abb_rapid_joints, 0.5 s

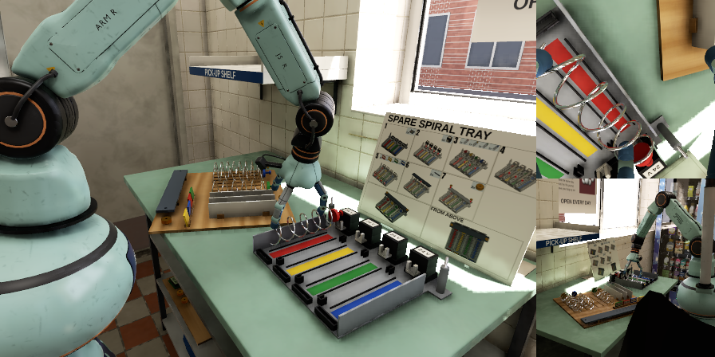R joints 18 37 107 32 40 -69, 463 -69 101, 3 33 -95, 90 40 16, 136, tips 0 -76 145, 71 41 147, -61 36 146. Torso joints 313. Base. Camera 8 -653 451, 52 78 -35, 83 -56 0
MoveAbsJ [17.8,37.3,106.8,32.0,40.2,-69.3], vmax, fine, tool0;
g_MoveTo 136.3;
Set_thumb [0.0,-75.8,144.8];
Set_index [70.6,41.0,146.8];
Set_middle [-61.3,35.9,146.2];
Set_torso [313.2];
Set_base [0.0,0.0,0.0];

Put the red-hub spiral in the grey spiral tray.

MoveAbsJ [17.9,37.8,106.7,32.4,39.9,-69.6], vmax, fine, tool0;
g_MoveTo 132.7;
Set_thumb [0.0,-73.8,145.3];
Set_index [70.5,41.1,146.9];
Set_middle [-59.5,34.1,147.2];
Set_base [0.0,0.2,0.0];
